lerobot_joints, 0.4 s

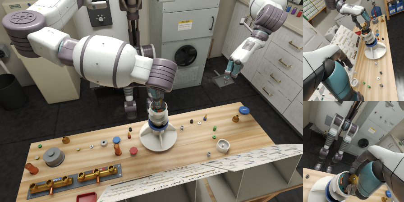R joints 93 27 -97 90 123 -86 -103, 558 5 288, 0 3 -100, -95 32 1, 32, tips 21 32 153, 34 84 155, 9 84 154. L joints 57 81 -54 116 101 -56 -31, 528 360 331, 0 0 -100, -53 85 0, 56, tips 21 -6 153, 21 -110 155, 9 -54 92. Torso joints 566. Camera 1079 -138 835, -68 15 -72, 23 97 -2
{"right_j1.pos": 93.0, "right_j2.pos": 26.6, "right_j3.pos": -96.7, "right_j4.pos": 89.9, "right_j5.pos": 123.3, "right_j6.pos": -86.3, "right_j7.pos": -102.6, "right_grip.pos": 27, "right_thumb_x.pos": 21.3, "right_thumb_y.pos": 31.9, "right_thumb_z.pos": 152.8, "right_index_x.pos": 34.2, "right_index_y.pos": 84.1, "right_index_z.pos": 154.7, "right_middle_x.pos": 9.1, "right_middle_y.pos": 84.3, "right_middle_z.pos": 154.2, "left_j1.pos": 56.7, "left_j2.pos": 81.4, "left_j3.pos": -53.8, "left_j4.pos": 116.3, "left_j5.pos": 101.1, "left_j6.pos": -56.0, "left_j7.pos": -30.9, "left_grip.pos": 47, "left_thumb_x.pos": 21.3, "left_thumb_y.pos": -5.7, "left_thumb_z.pos": 153.5, "left_index_x.pos": 21.4, "left_index_y.pos": -110.1, "left_index_z.pos": 154.7, "left_middle_x.pos": 8.9, "left_middle_y.pos": -54.1, "left_middle_z.pos": 92.4, "t1.pos": 565.8}

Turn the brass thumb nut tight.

{"right_j1.pos": 94.4, "right_j2.pos": 20.4, "right_j3.pos": -98.3, "right_j4.pos": 87.1, "right_j5.pos": 119.1, "right_j6.pos": -99.9, "right_j7.pos": -122.3, "right_grip.pos": 19, "right_thumb_x.pos": 21.3, "right_thumb_y.pos": 35.9, "right_thumb_z.pos": 152.8, "right_index_x.pos": 33.3, "right_index_y.pos": 76.5, "right_index_z.pos": 154.8, "right_middle_x.pos": 9.1, "right_middle_y.pos": 79.0, "right_middle_z.pos": 154.7, "left_j1.pos": 56.8, "left_j2.pos": 81.4, "left_j3.pos": -53.8, "left_j4.pos": 116.4, "left_j5.pos": 101.1, "left_j6.pos": -56.0, "left_j7.pos": -30.7, "left_grip.pos": 47, "left_thumb_x.pos": 21.3, "left_thumb_y.pos": -5.3, "left_thumb_z.pos": 153.4, "left_index_x.pos": 21.4, "left_index_y.pos": -110.2, "left_index_z.pos": 154.7, "left_middle_x.pos": 8.9, "left_middle_y.pos": -54.1, "left_middle_z.pos": 92.6, "t1.pos": 565.2}
